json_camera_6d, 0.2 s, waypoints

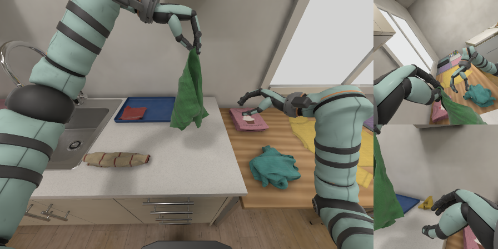R 189 -57 415, -70 38 60, 0 -85 53, 33, tips 12 16 105, 18 62 106, 3 62 105. L 18 -183 311, 41 76 50, -89 46 4, 0, tips 14 -41 102, 19 -47 106, 4 -35 102. Base. Head 0 35. Camera 1364, 0 -73 -68
{"right": {"position": [0.189, -0.057, 0.415], "rotation": [-0.709, -0.373, -0.598, -0.001, -0.848, 0.529], "gripper": 0.033, "thumb": [0.012, 0.016, 0.105], "index": [0.018, 0.062, 0.106], "middle": [0.003, 0.062, 0.105]}, "left": {"position": [0.018, -0.183, 0.311], "rotation": [0.194, 0.462, -0.866, -0.889, 0.455, 0.044], "gripper": 0.000, "thumb": [0.014, -0.041, 0.102], "index": [0.019, -0.047, 0.106], "middle": [0.004, -0.035, 0.102]}, "base": [0.000, 0.000, 0.000], "head": [0.000, 0.611]}

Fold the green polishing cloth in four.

{"right": {"position": [0.189, -0.052, 0.418], "rotation": [-0.709, -0.373, -0.598, -0.001, -0.848, 0.530], "gripper": 0.033, "thumb": [0.012, 0.017, 0.105], "index": [0.018, 0.062, 0.105], "middle": [0.003, 0.062, 0.105]}, "left": {"position": [0.017, -0.184, 0.311], "rotation": [0.063, 0.468, -0.882, -0.917, 0.376, 0.134], "gripper": 0.000, "thumb": [0.017, -0.064, 0.088], "index": [0.016, -0.026, 0.095], "middle": [0.005, -0.030, 0.099]}, "base": [0.000, 0.000, 0.000], "head": [0.001, 0.611]}
